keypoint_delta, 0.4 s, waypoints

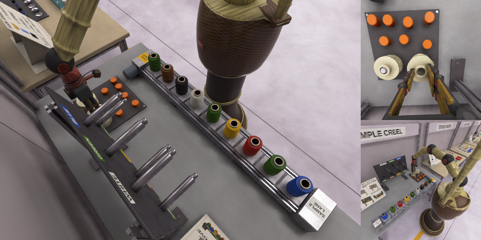R -381 727 481, 1 100 0, 67 0 -75, 36. Base. Camera 820, -2 86 50, 100 2 0

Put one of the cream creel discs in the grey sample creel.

R522446510486498475467500494 B500500500
